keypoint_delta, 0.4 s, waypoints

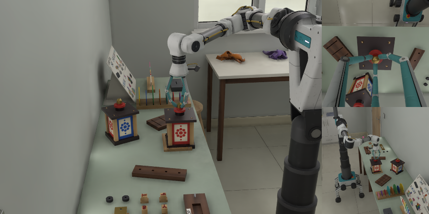R 67 673 1560, 1 100 0, -44 0 -90, 19, tips 0 -15 198, 14 8 198, -14 8 198. Base. Camera 872, -1 40 92, 100 3 0

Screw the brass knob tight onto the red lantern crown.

R500499500505501464492501532t500522492i470487486m529482486 B500500500
